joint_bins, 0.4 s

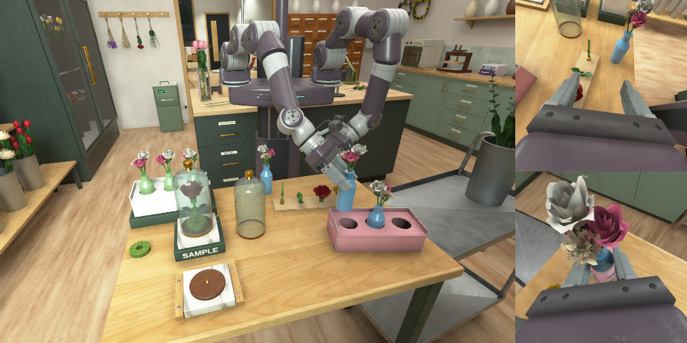R joints -23 67 10 67 103 30 50, 602 164 189, 37 68 -63, 88 -48 -1, 43. L joints 22 48 36 105 91 51 -11, 365 126 141, 22 -76 -62, -96 -28 0, 75. Torso joints 888. Base. Camera 1211 -42 535, -89 -5 -46, -4 100 -2

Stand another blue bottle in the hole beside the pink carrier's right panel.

123 146 115 111 109 121 153 88 61 133 119 115 125 127 150 205 128 128 128 128
